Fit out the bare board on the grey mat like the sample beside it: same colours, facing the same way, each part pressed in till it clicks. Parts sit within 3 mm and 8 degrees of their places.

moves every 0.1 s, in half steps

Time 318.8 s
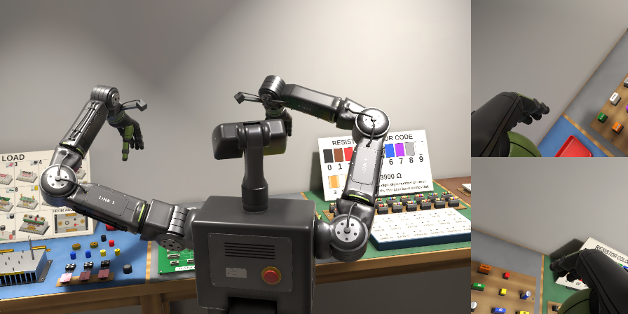C518 R523619633500600500522500598096t515488623i521606624m504606625r487607622l472604602e586594578 L413619630500600500477500403096t515512623i521394624m504394625r487393622l472396602e381615552

R503498499 L503498499
R503496499 L503494499
R503488499e497488501 L503486499e500490500
R501476498e499474502 L503474499e497478501
R501464498e499464502 L503464499e497468501
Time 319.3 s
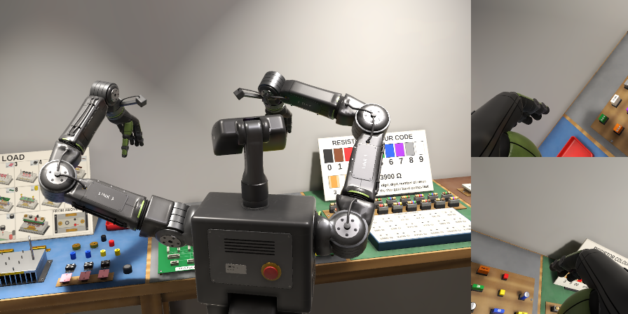C518 R523615632500600500522500598096t515488623i521606624m504606625r487607622l472604602e586591578 L413615630500600500477500403096t515512623i521394624m504394625r487393622l472396602e381612552

R503456499e497458501 L503456499e500460500
R503448499e494454498 L503448499e503452499
R503448499e496454499 L501446498e503452499
R503452499e497456501 L501450498e500456500
R503456499e497458501 L503456499e500460500
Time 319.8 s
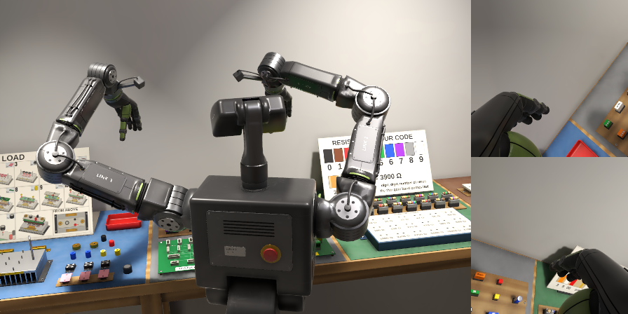C518 R523603633500600500522500598096t515488623i521606624m504606625r487607622l472604602e585579578 L413603630500600500477500403096t515512623i521394624m504394625r487393622l472396602e381599552

R501462498e499460502 L503460499e499464502
R501458498e497458501 L501456498e500460500
R503458499e499458502 L501456498e500460500
R504458498e499458502 L503458499e499462502
R504456498e497458501 L503456499e499460502
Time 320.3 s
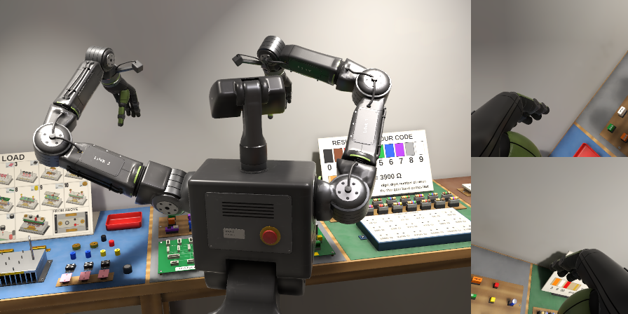C518 R524591633500600500522500598096t515488623i521606624m504606625r487607622l472604602e585568578 L413591630500600500477500403096t515512623i521394624m504394625r487393622l472396602e381588552

R501456498e497458501 L503456499e500458500
R501460498e497458501 L502458497e498462499
R501460498e499460502 L502458497e497462501
R502456497e497458501 L501456498e499460502
R502456497e497458501 L503456499e500460500
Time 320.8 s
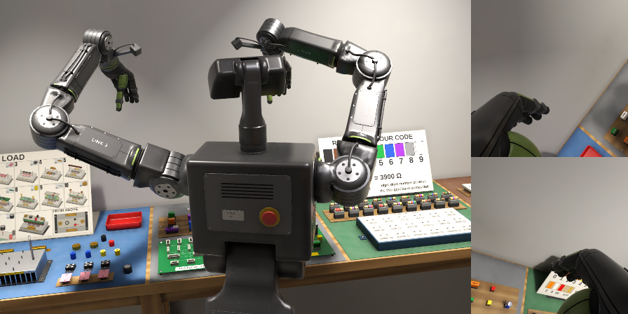C518 R523579633500600500522500598096t515488623i521606624m504606625r487607622l472604602e585556578 L413579630500600500477500403096t515512623i521394624m504394625r487393622l472396602e381576552

R504460498e499460502 L504460498e497462501
R503470499e502462504 L502468497e494470501
R501480498e502472501 L501478498e494482501
hold
L502498497
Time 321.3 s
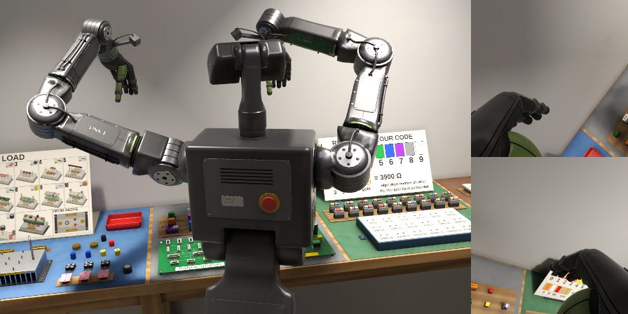C518 R523574633500600500522500598096t515488623i521606624m504606625r487607622l472604602e586548578 L413574631500600500477500403096t515512623i521394624m504394625r487393622l472396602e381569552

hold
hold
hold
B500499501
B498492507
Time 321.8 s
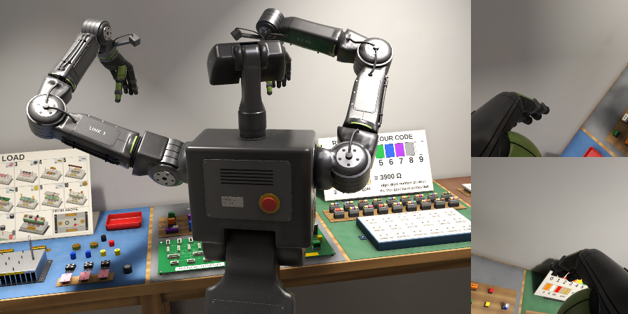C518 R523574633500600500521500598096t515488623i521606624m504606625r487607622l472604602e586548578 L412574630500600500478500403096t515512623i521394624m504394625r487393622l472396602e381569552

B494480518
B491467530
B489456540
B487447548
B486442552
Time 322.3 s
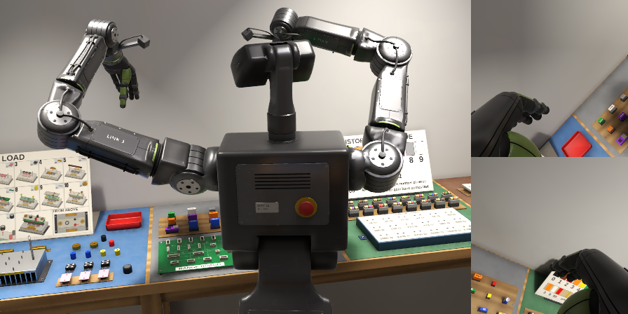C518 R529573625500600500509500600096t515488623i521606624m504606625r487607622l472604602e599548578 L419574609500600500489500401096t515512623i521394624m504394625r487393622l472396602e397569527

B486441553
B486442552
B487447549
B489455542
B491465532
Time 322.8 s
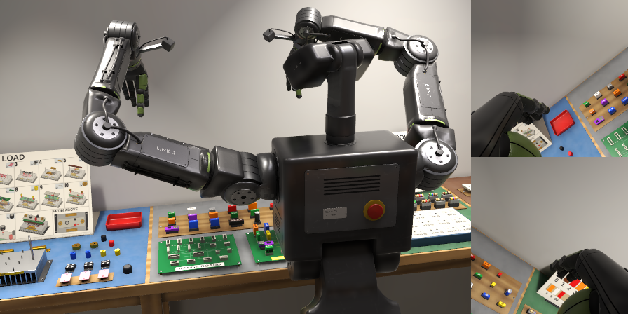C518 R538574616500600500490500600096t515488623i521606624m504606625r487607622l472604602e613548583 L434573579500600500509500400096t515512623i521394624m504394625r487393622l472396602e427570495

B494478520
B498491509
hold
hold
hold
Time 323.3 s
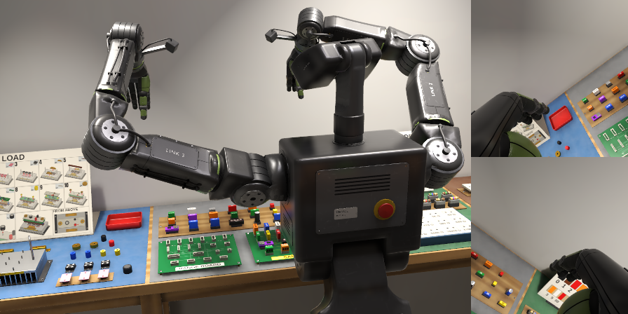C518 R538574615501600500487500599096t515488623i521606624m504606625r487607622l472604602e617548584 L435574575501600500512500401096t515512623i521394624m504394625r487393622l472396602e433570490

hold
hold
hold
R504498498
hold
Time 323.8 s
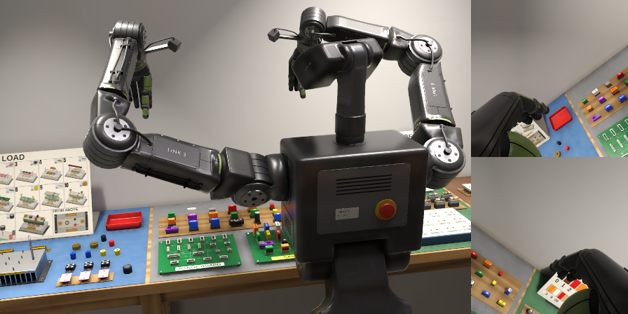C518 R540574614500600500487500599096t515488623i521606624m504606625r487607622l472604602e617548584 L437573574500600500512500401096t515512623i521394624m504394625r487393622l472396602e434569489

hold
hold
Li499500500m500505500r500501500
Li497500500m500529496r500518501l500505503
Li496500500m501553477r501547490l503533506
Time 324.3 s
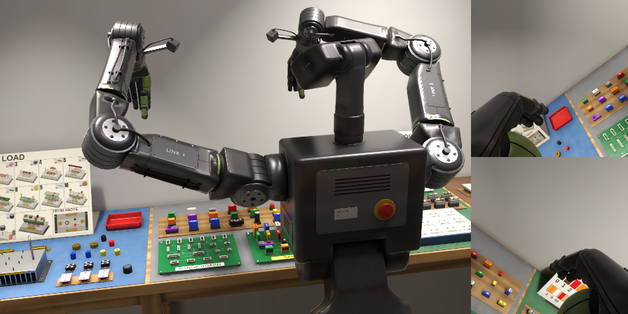C518 R540574615500600500487500599096t515488623i521606624m504606625r487607622l472604602e617548584 L437574574500600500512500401093t515512623i519394624m504414623r488405623l472399604e434569489

Li495500500m502552460r502562461l507560489
Lm502530456r502543450l507556460
Lm501510472r501516458l502528455
Lm500501489r501502481
Lm500500497l500498491
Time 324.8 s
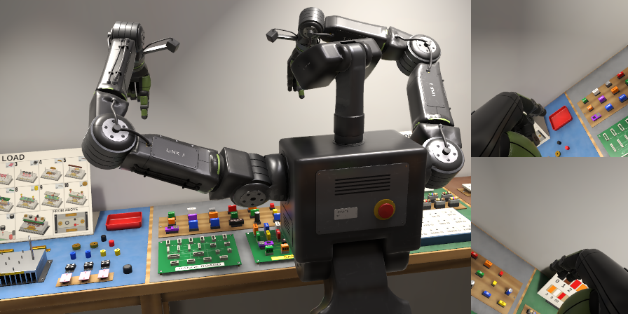C518 R540574615500600500487500599096t515488623i521606624m504606625r487607622l472604602e617548584 L436574574500600500512500401072t515512623i515395624m506456575r490460568l478461563e434569489

Lm500500499r500500498l501500496
Lr500500499
hold
R504498498 Lt500498501i500504501
R519498500 Lt500488502i500517502
R539498502 Lt500488501i500517501
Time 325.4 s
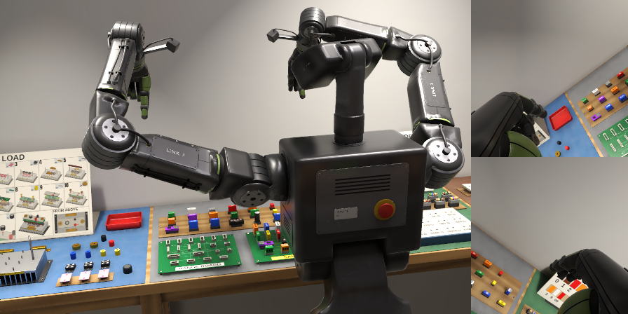C518 R541574615500600500487500599096t515488623i521606624m504606625r487607622l472604602e618548584 L436574574500600500512500401065t515509624i515401625m506456575r490460566l479461560e434569489

R575498506 Lt500487500i500513500
R609498512 Li500511500
R639498515 Lt500497498i500513500
R655498516 Lt500496498i500512500
R661498517e620546464 Lt500489500i500512500
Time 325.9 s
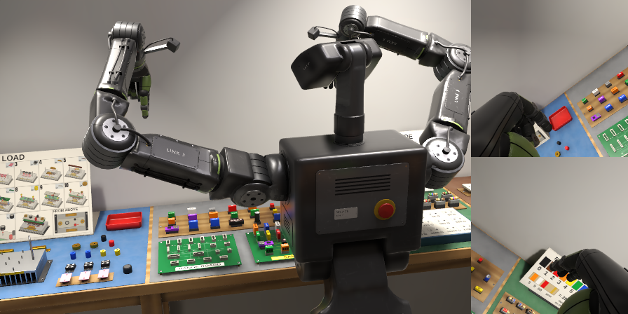C518 R571574619500600500487500599096t515488623i521606624m504606625r487607622l472604602e645556582 L437574574500600500512500401040t515495624i515424625m506456574r490460566l479461560e434569489

R661498517e611550456 Lt500487500i500512500
R648498516e593550453 Lt500488500i500505500
R634500514 Lt500490500i500505500
R603498511 Lt500490500
R569498507 Li500502500
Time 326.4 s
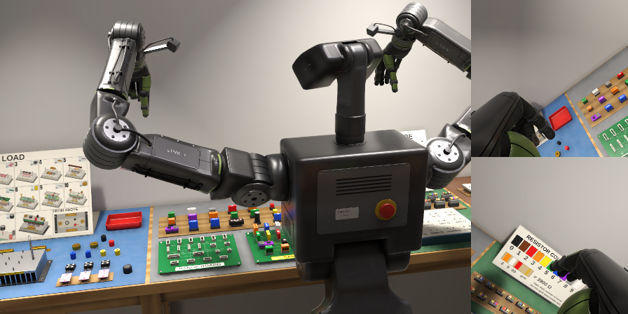C518 R609574623500600500487500599096t515488623i521606624m504606625r487607622l472604602e668569570 L437574574500600500512500401017t515477624i515435626m506456574r490460566l479461560e433570489

R537498505 Lt501487497i502516495m500500498r500500498l500500498
R513498502 Lt500496500i500501500m501500500r500500499l500500499
R501498498500500500500 Lt500491498i501508498m500500499
Lt499503501i499492502m500500501
Lt499502501r500500501
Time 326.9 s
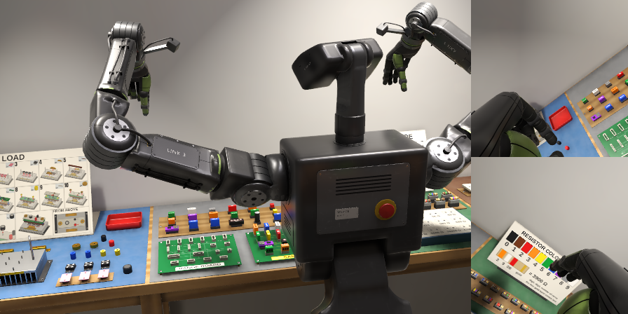C518 R614574624500600500487500599096t515488623i521606624m504606625r487607622l472604602e671571569 L436574574500600500512500401002t515467623i516443624m506456574r490460565l478461559e433569489

hold
L504496498
R502496497 L504496498
L504496498
hold
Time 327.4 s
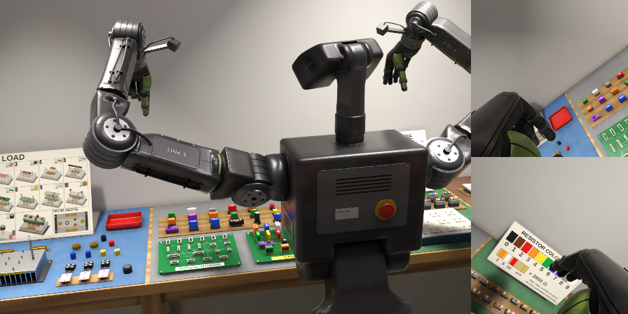C518 R614573624500600500487500599096t515488623i521606624m504606625r487607622l472604602e670571569 L437573574500600500512500401009t515470624i515436625m506456574r490460566l478461559e434569489

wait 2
L501500498
L496506499500498500500
L490518501499494497500
L483530503500492493500
L478540507498490492500
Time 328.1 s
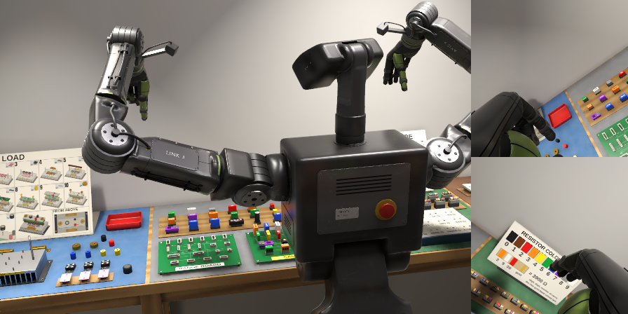C518 R614573624500600500487500599096t515488623i521606624m504606625r487607622l472604602e670571569 L435577575503600500516499401009t515470624i515436625m506456574r490460566l478461559e432573490

L478552512497488491500e486534503
L480562516497486491500
R503500499 L486572522498486489500
L495578530497488491500e480556520
L504582538497490491500e479560532
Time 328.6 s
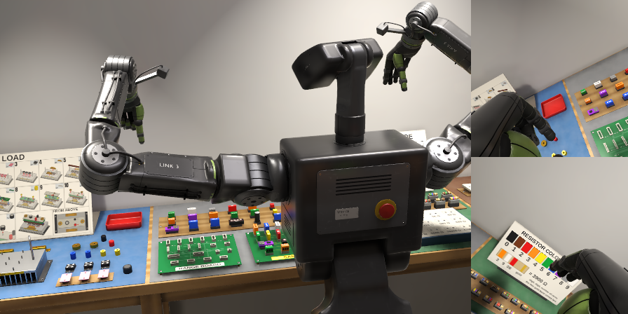C518 R614573624500600500487500599096t515488623i521606624m504606625r487607622l472604602e671571569 L431596580513599498527494404009t515470624i515436625m506456574r490460566l478461559e427585493

L515584546496494492500e481558540
L530582553494496494500e483554548
L544578557e485546552
L557570559497502501500e490544558
Re500502500 L567562558499504502500e494536563
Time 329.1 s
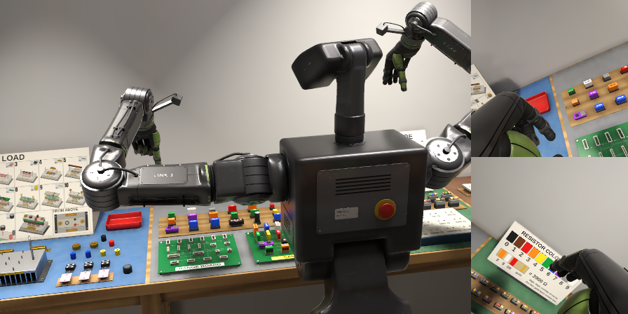C518 R614573624500600500487500599096t515488623i521606624m504606625r487607622l472604602e671571569 L440618595518598494529489405009t515470624i515436625m506456574r490460566l478461559e423599506

L574554558501506506500e496528567
L577540553503508509500e501518568
L579536547503510509500e503510564
L578528542503512509500e505502561
L572520536505512511500e508498558
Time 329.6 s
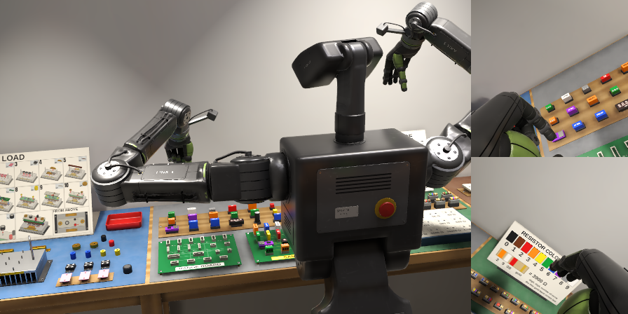C518 R614574624500600500487500599096t515488623i521606624m504606625r487607622l472604602e671571569 L461630609510599494521492403009t515470624i515436625m506456574r490460566l478461559e424604525

L563514527508510510500e509492549
L556510520506508509500e509488544
L545506515504508508500e508490539
L536504511504506508500e506494530
L524504507504504505500e506496520
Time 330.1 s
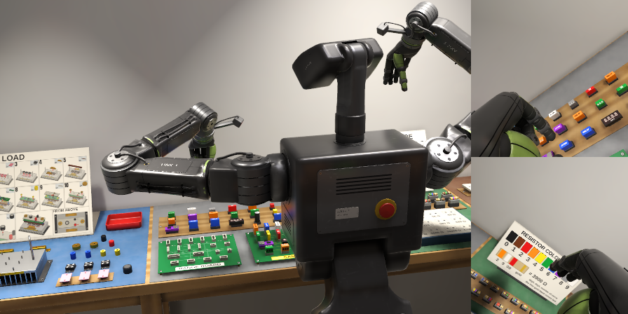C518 R614573624500600500487500599096t515488623i521606624m504606625r487607622l472604602e671571569 L475634616501600499514499401009t515470624i515436625m506456574r490460566l478461559e427602536

L513500502e503496509
Le502498504
hold
hold
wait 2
L498498499
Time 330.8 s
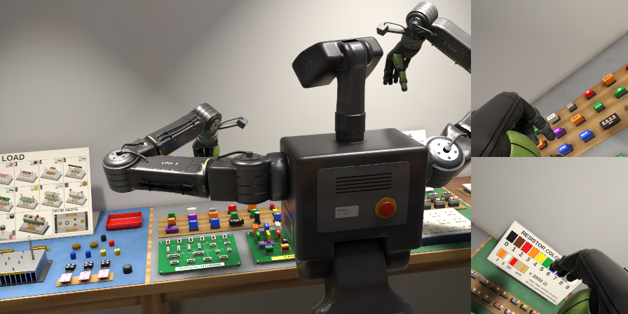C518 R614574624500600500487500599096t515488623i521606624m504606625r487607622l472604602e671571569 L476634616500600500513500401009t515470624i515436625m506456574r490460566l478461559e427601537

L497498498
hold
hold
hold
L507502504
L516506513502500501500
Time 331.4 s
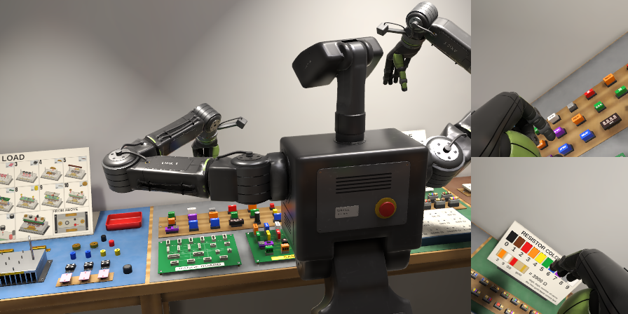C518 R614574624500600500487500599096t515488623i521606624m504606625r487607622l472604602e671571569 L476634617501600500513500401009t515470624i515436625m506456574r490460566l478461559e427601537

L527516528
L542526542
L555538558
L566546570502500501500e547514586
Re498500499 L575550576
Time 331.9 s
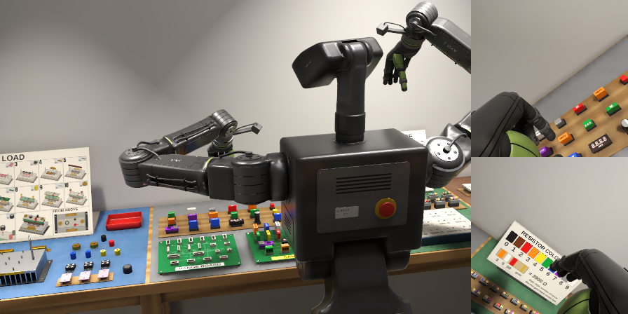C518 R614574624500600500487500599096t515488623i521606624m504606625r487607622l472604602e671571569 L489643630500600500513500401009t515470624i515436625m506456574r490460566l478461559e435605554

L577550579504500501500
L579550581
L577558579
L576552581
L574552577504500501500
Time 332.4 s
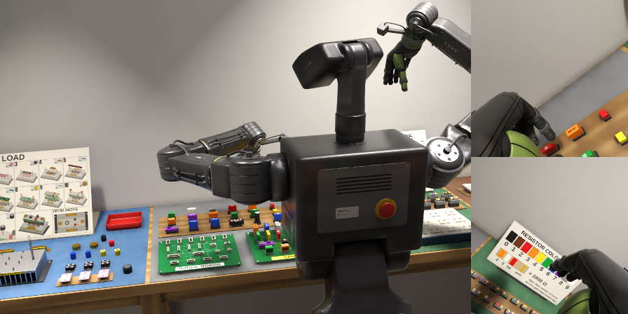C518 R614574624500600500487500599096t515488623i521606624m504606625r487607622l472604602e671571568 L508657650500600501513501401009t515470624i515436625m506456574r490460566l478461559e455611576

L564548566
L553546554
L537544541
L523542527
L509530511
